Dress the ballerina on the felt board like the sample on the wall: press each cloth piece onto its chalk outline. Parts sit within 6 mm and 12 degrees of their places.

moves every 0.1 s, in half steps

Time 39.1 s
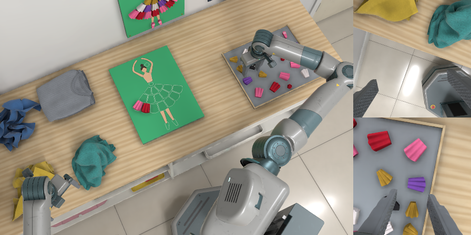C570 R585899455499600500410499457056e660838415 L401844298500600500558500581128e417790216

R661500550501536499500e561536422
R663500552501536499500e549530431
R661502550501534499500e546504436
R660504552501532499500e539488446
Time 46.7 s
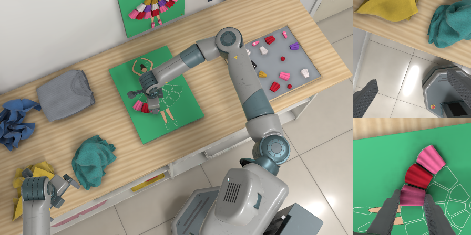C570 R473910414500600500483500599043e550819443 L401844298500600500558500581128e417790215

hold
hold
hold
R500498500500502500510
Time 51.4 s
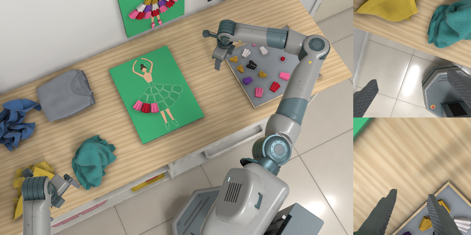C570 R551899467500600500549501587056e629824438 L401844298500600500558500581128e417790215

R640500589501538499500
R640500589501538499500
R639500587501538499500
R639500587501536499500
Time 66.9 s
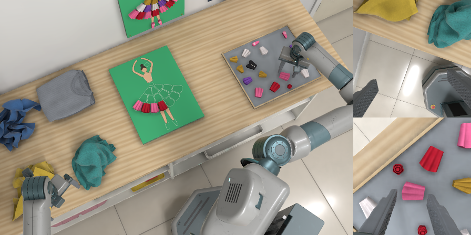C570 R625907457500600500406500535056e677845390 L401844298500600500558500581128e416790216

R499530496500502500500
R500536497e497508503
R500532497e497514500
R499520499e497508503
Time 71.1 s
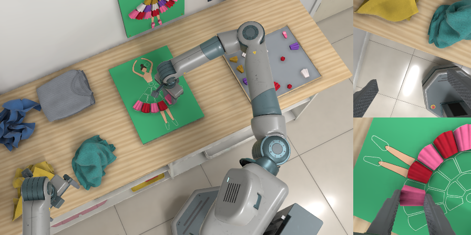C570 R490904422501600500431500572043e568816447 L401844298500600500558500581128e417790215

hold
hold
hold
R501508499
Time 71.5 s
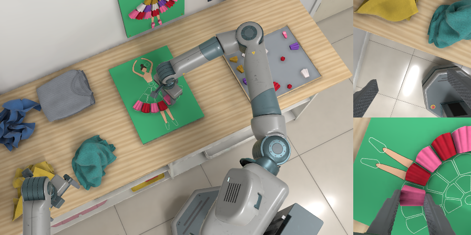C570 R489904422500600501431500572043e568816447 L401844298500600500558500581128e417790215

R503520500
R503528500
R503528500
R501522499
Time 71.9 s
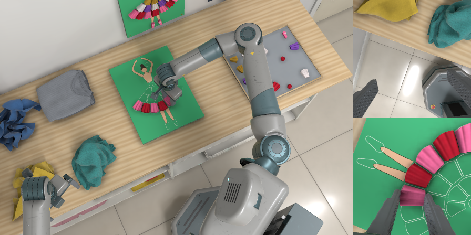C570 R490909422501600500431500572043e567818447 L401844298500600500558500581128e417790215

R501516499
hold
hold
hold
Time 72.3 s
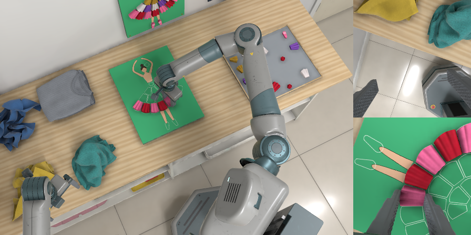C570 R489910422500600500431500572043e567819447 L401844298500600500558500581128e417790215

R503500500500500500510
R503500500500500500506
hold
R501498499
R501494499
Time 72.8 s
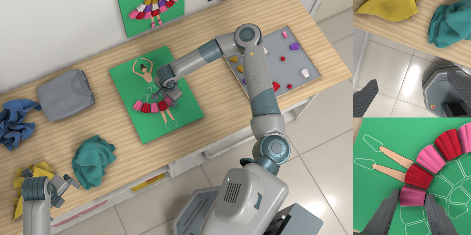C570 R490911422501600500431500572049e567819447 L401844298500600500558500581128e417790215

R501484499
R501472499
R501472499
R500482500500500500476
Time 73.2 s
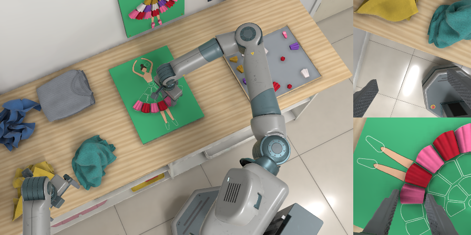C570 R490907422500600500431500572049e568818447 L401844298500600500558500581128e417790215

R496494504
R489502509
R490502507
hold
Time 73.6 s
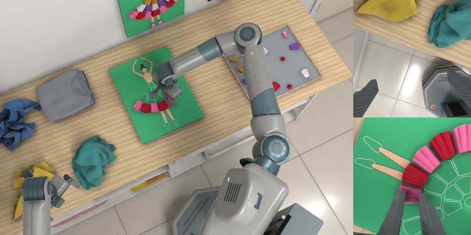C570 R488907423501600500431500572025e567818447 L401844298500600500558500581128e417790215

hold
R501498499500500500481
hold
hold
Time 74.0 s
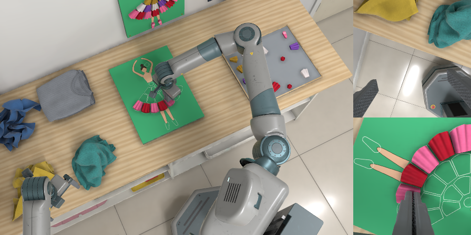C570 R488907423501600500431500572002e566818447 L401844298500600500558500581128e417790215

hold
R503500500
R503508500
R503514500
R501514499
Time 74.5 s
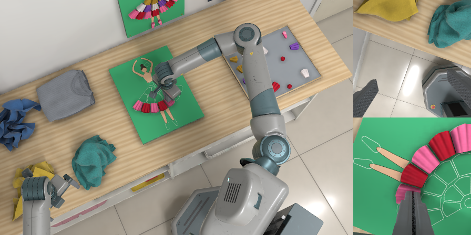C570 R488908423501600500431500572002e566819447 L401844298500600500558500581128e417790215

hold
hold
hold
R500488500e499486499
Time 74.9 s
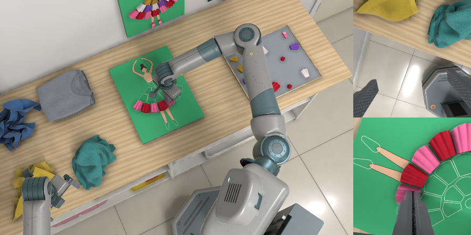C570 R488908423501600500431501572002e566819447 L401844298500600500558500581128e417790215

R503468500
R516446501501504501500
R538436504501510501540
R575446510500520500540
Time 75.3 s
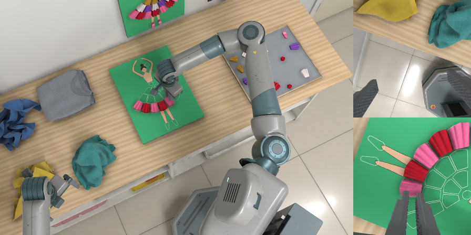C570 R491901424500600501433500574029e569815447 L401844298500600500558500581128e417790215

R608462517499528501540
R637480521500538500514
R654490524500546500500
R664498522499552499500e665524484
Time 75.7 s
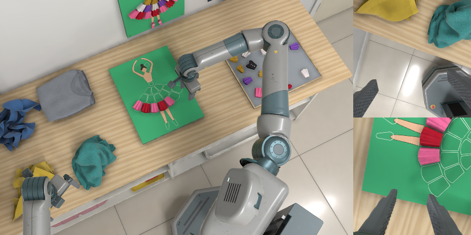C570 R513897428500600501451499587056e591815448 L401844298500600500558500581128e417790215

R667500522499554499500e677530473
R667502522499558499500
R667504522501560499500
R667504522500562497500
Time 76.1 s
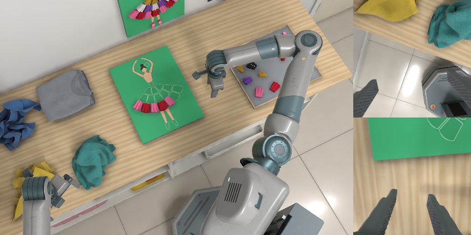C570 R540898431499600500482500598056e621821441 L401844298500600500558500581128e416790215

R666502524500562497500
R666502524499562499500e657568402
R666502524500562500500
R667504522501560499500
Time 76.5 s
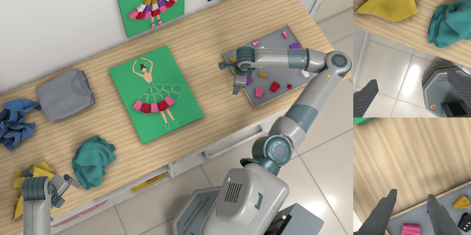C570 R568899436499600500517500598056e649832426 L401844298500600500558500581128e417790215

R666502524501558499500
R666504524500556497500e603560377
R663506524500552497500e590548378
R653516522500546497500e577518388
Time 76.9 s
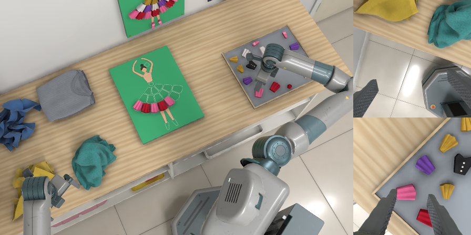C570 R595900440499600500547501588056e668843404 L401844298500600500558500581128e417790216

R639526519500538497500
R603536515501528499500
R569538510501520499500
R535530504
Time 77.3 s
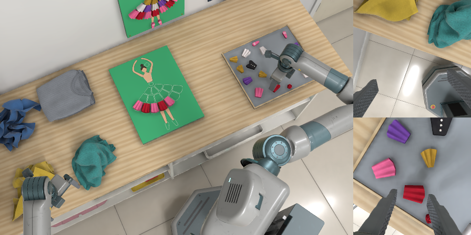C570 R611906442500600500561501579056e677843390 L401844298500600500558500581128e416790216

hold
hold
hold
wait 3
R499498499
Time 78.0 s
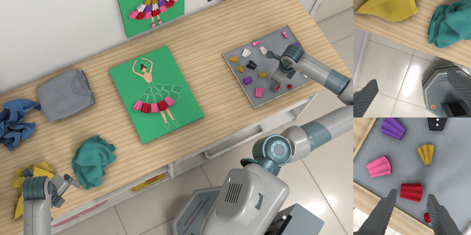C570 R612907442500600500562500579056e678843389 L401844298500600500558500581128e416790216

hold
R499498496
R500498497
hold
hold
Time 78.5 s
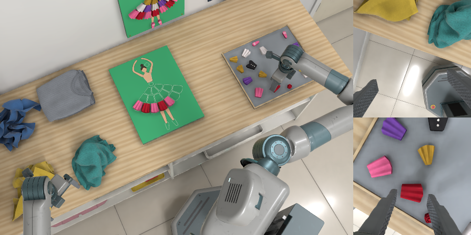C570 R612907442500600500562500579056e678843389 L401844298500600500558500581128e417790216

R500516497500498500500
R499532496500496500500
R500538494e497508500
R500532497500496500500
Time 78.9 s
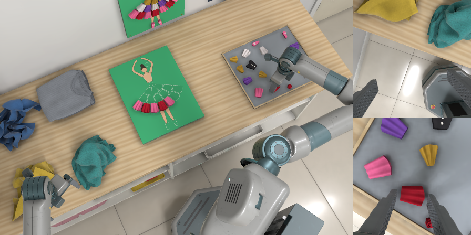C570 R612912442500600500561500580056e678843389 L401844298500600500558500581128e416790216

R501520499
R501510499500498500482
hold
hold
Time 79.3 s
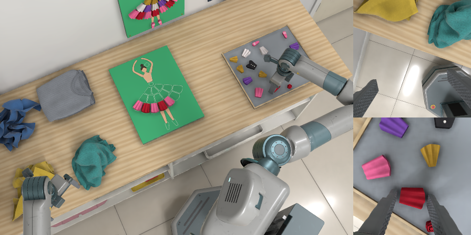C570 R612914442500600500560500580056e678844389 L401844298500600500558500581128e416790216

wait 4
R500498497500500500494
hold
hold
R501478499
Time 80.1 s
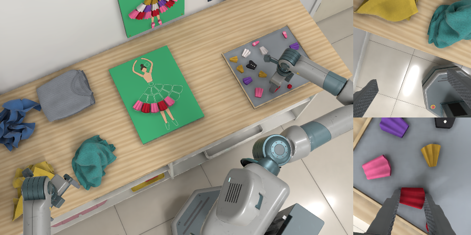C570 R612914442500600499560500580043e678844389 L401844298500600500558500581128e416790216

R499456499501502501500
R487436499501506501500e494496511
R469428494500512500500e485496530
R431434490500522500500
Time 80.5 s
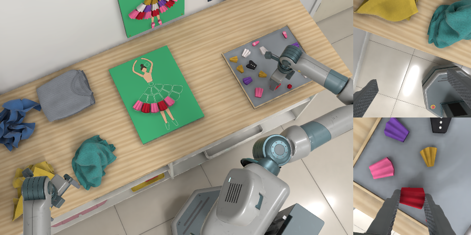C570 R610906442500600500562500578043e677844390 L401844298500600500558500581128e416790216

R395448486499532499500
R361468483500544500500
R340482479500552500500e411466629
R330492478500558500500
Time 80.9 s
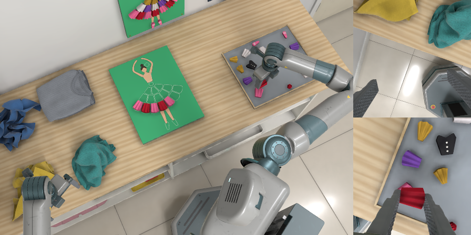C570 R590899440501600500578499563043e667839407 L401844298500600500558500581128e416790216

R327494478500564500500
R327496478499568501500
R326498476500570503500
R326498476500570503500
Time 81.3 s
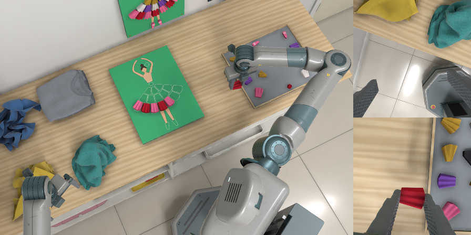C570 R561899437501600500595499531043e645830429 L401844298500600500558500581128e416790216

R326498476501570501500
R326498476501570501500e318448581
R325498478501568501500e311450566
R326500476500564503500e311454549
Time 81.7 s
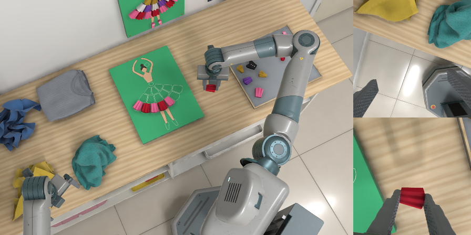C570 R532899433501600500600499492043e616821443 L401844298500600500558500581128e417790216

R327500478500560503500e316466534
R339506481500554503500
R354512482501546501500
R388524485501534501500
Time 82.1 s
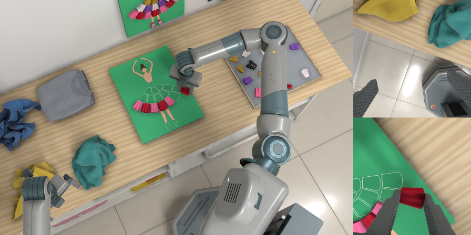C570 R505900430501600499592499461043e586817448 L401844298500600500558500581128e417790215

R424530489501524501500
R460524494
R483514497500506503500
hold
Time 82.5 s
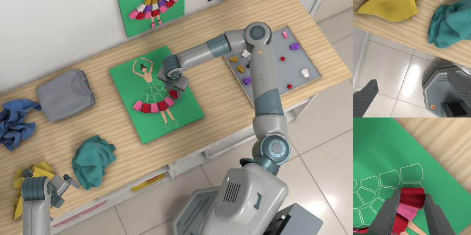C570 R495904429501600500587499452043e576818448 L401844298500600500558500581128e417790215

hold
R503498500
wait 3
R503498500
R504498501
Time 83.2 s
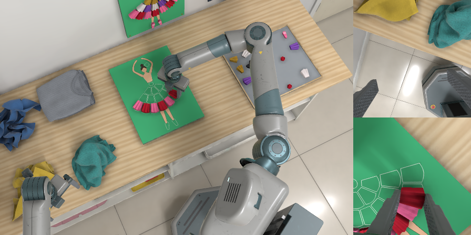C570 R495904429500600500587500451043e576818448 L401844298500600500558500581128e417790215

hold
R503498500
hold
hold
R501508499
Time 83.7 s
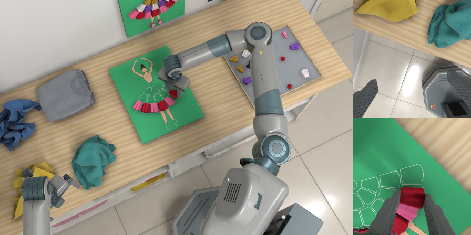C570 R495904429500600500587500451043e576818448 L401844298500600500558500581128e417790215

R503518497
R503528497
R501530499
R501524499
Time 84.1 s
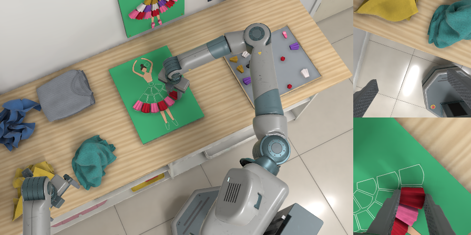C570 R495909429500600500587500451043e576820448 L401844298500600500558500581128e417790215

R501514499
R501506499
hold
hold
hold
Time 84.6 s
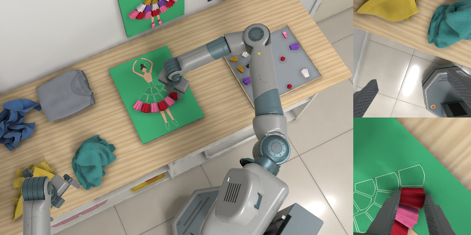C570 R495910429500600500587500451043e576821448 L401844298500600500558500581128e417790215

hold
hold
R501498499500500500510
R501498499500500500506
hold
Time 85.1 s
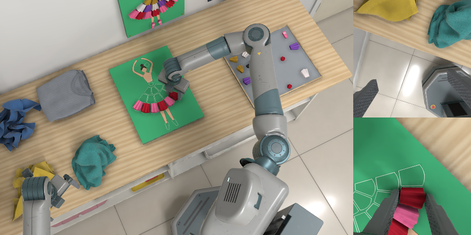C570 R495910429500600500587500451049e575821448 L401844298500600500558500581128e417790215

hold
R501490499
R501478499e496484499
R501470499
R501476499
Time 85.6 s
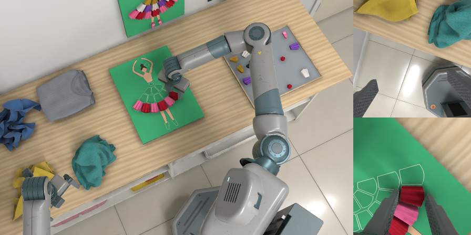C570 R495907429500600500587500451049e576819448 L401844298500600500558500581128e417790215

R499488501500500500476
R492498506
R489502509
hold
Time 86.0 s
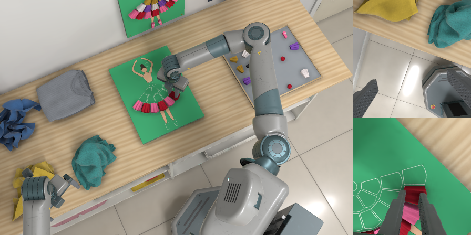C570 R494907430500600499587500451025e575819448 L401844298500600500558500581128e417790215

hold
hold
R501498499500500500481
hold
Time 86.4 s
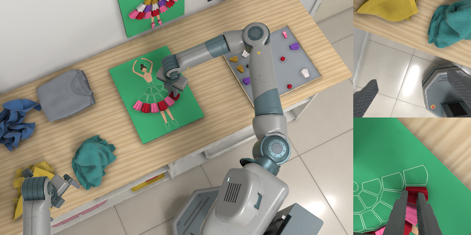C570 R494907430500600499587500451003e574819448 L401844298500600500558500581128e417790215

hold
hold
R501502499
R501510499
R501514499
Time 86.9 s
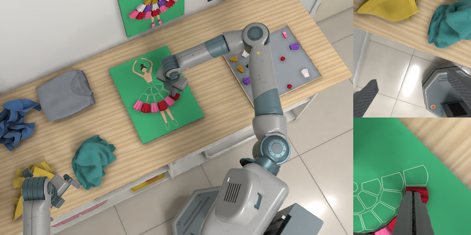C570 R494908430500600499587499451002e574819448 L401844298500600500558500581128e417790215

hold
hold
hold
hold
R501486499
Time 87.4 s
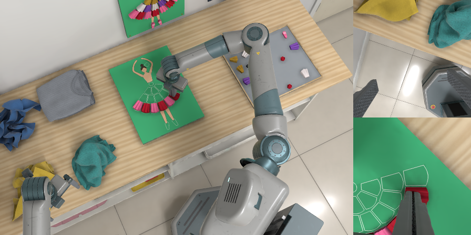C570 R494908430501600499587499451002e574819448 L401844298500600500558500581128e417790215

R504466499501498501500
R517444500501492501500
R540436500501482501540
R576448503500466500540
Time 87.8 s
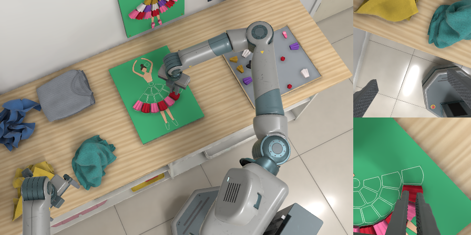C570 R497901430500600500590500457029e577817448 L401844298500600500558500581128e417790215

R612464504500450500540
R643482507500432500514
R661492508500418500500e660516481
R670500508499408499500
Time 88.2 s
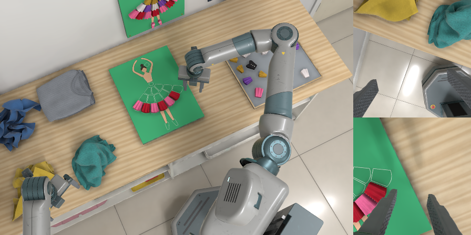C570 R520898432499600500600501494056e600818447 L401844298500600500558500581128e417790215

R670502505499402499500
R668504504499400499500
R667504505499398499500
R667502505501398499500
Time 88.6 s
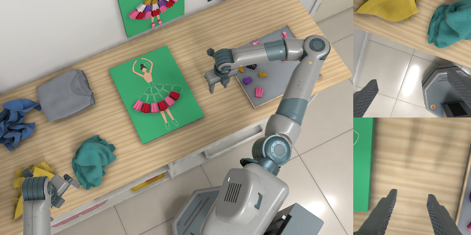C570 R547898433499600500587501549056e629825438 L401844298500600500558500581128e417790215

R668504507501398499500
R670504505501400499500
R670508505500406497500e644560375
R660516504500416497500e621558375
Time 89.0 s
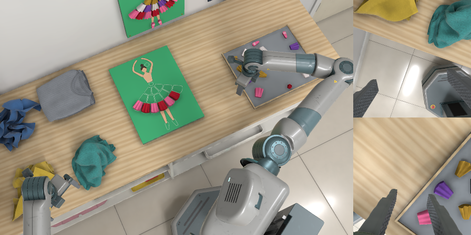C570 R575899434500600500548500588056e656834420 L401844298500600500558500581128e417790216

R640528504500430497500
R605538503499446499500
R569542501501464499500
R537532500501478499500
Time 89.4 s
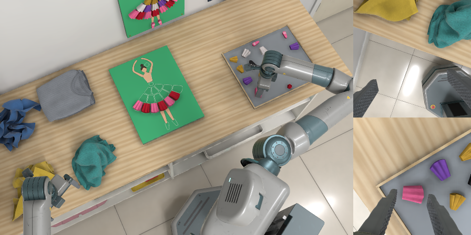C570 R592906435500600500520500598056e670841403 L401844298500600500558500581128e416790216

R517516500501490499500
R504504499
hold
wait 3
R499498499
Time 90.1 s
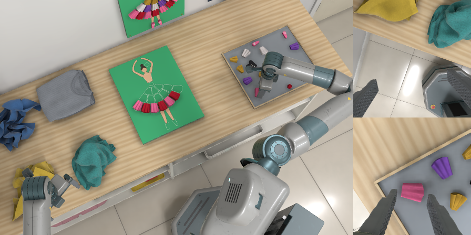C570 R593907435500600500518500598056e671841401 L401844298500600500558500581128e416790216

hold
hold
R500498497
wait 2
R501516499
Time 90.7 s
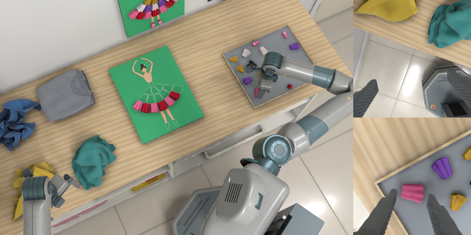C570 R593907435500600500518500598056e671841401 L401844298500600500558500581128e416790216

R501532499
R500540500e496506504
R499532499e497508503
R500520500e497504503
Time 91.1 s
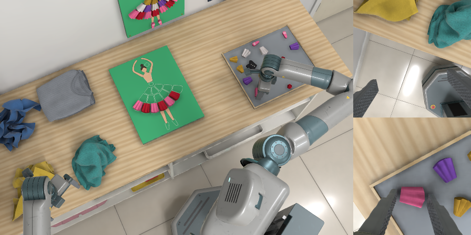C570 R593913435501600500518500598056e671841402 L401844298500600500558500581128e416790216

R500510497500500500482
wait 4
R501498499500500500494
hold
hold
R501480499
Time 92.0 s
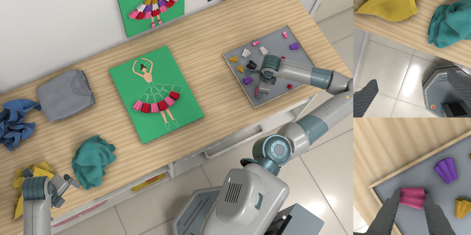C570 R593914435501600500518500598043e670841402 L401844298500600500558500581128e416790216

R499460499
R490440499501506501500
R476430499500514500500e483496526
R442436499500528500500e456490558
